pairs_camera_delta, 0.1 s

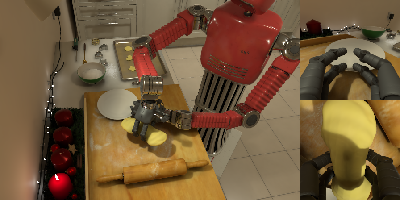R -28 139 987, -14 81 57, -46 46 -76, 27, tips 18 -25 147, 18 18 147, -18 15 146, -18 -22 146. L -71 39 1118, -93 -20 31, 36 -66 66, 12, tips 18 14 147, 18 -14 147, -18 -14 147, -18 14 147. Camera 899, 6 -69 -72

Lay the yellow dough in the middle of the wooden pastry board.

R: position x=+1 y=+18 z=+16 rotation rx=-0.3 ry=+0.1 rz=+0.0 grip=-4 thumb thumb_x=+0 thumb_y=+2 thumb_z=+0 index index_x=+0 index_y=-2 index_z=-1 middle middle_x=+0 middle_y=-1 middle_z=+0 ring ring_x=+0 ring_y=+1 ring_z=+0 | L: position x=+0 y=+1 z=+1 rotation rx=+0.0 ry=+0.1 rz=+0.0 grip=-1 thumb thumb_x=+0 thumb_y=+0 thumb_z=+0 index index_x=+0 index_y=+0 index_z=-1 middle middle_x=+0 middle_y=-1 middle_z=-1 ring ring_x=+0 ring_y=+0 ring_z=+0
